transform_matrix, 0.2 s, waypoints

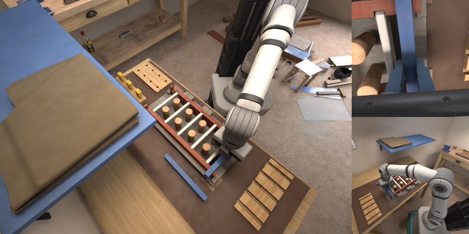R 503 -199 96, 8 7 -99, 73 67 11, 17. Base. Camera 671 -382 683, -49 0 -87, 2 100 -1
matrix: -0.673 0.735 0.084 0.503 0.740 0.670 0.068 -0.199 -0.006 0.108 -0.994 0.096; gripper: 0.017
base: 0.000 0.000 0.000

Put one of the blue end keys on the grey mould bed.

matrix: -0.674 0.738 0.019 0.505 0.739 0.674 0.011 -0.197 -0.005 0.022 -1.000 0.088; gripper: 0.000
base: -0.001 0.000 0.001
